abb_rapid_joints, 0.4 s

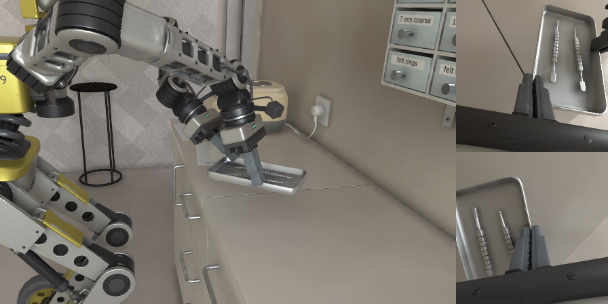R joints -45 120 31 109 83 -62 82, 461 -382 93, 28 -20 -94, -61 -79 -1, 3. L joints 100 -15 -113 86 43 -52 92, 449 -237 93, 62 -48 -62, -61 -79 0, 2. Torso joints 230. Camera 210 -1076 415, 24 91 -34, 97 -25 4
T_ROB_R: MoveAbsJ [-44.5,119.5,30.5,109.3,83.2,-61.8,81.6], vmax, fine, tool0;
T_ROB_R: g_MoveTo 2.5;
T_ROB_L: MoveAbsJ [99.5,-15.1,-112.9,85.9,42.6,-51.5,92.3], vmax, fine, tool0;
T_ROB_L: g_MoveTo 2.4;
Set_torso [230.4];

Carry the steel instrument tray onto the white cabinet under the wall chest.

T_ROB_R: MoveAbsJ [-37.1,110.3,24.6,110.6,79.5,-69.8,90.0], vmax, fine, tool0;
T_ROB_R: g_MoveTo 0.0;
T_ROB_L: MoveAbsJ [93.9,-18.7,-110.4,71.8,50.3,-35.2,67.3], vmax, fine, tool0;
T_ROB_L: g_MoveTo 0.0;
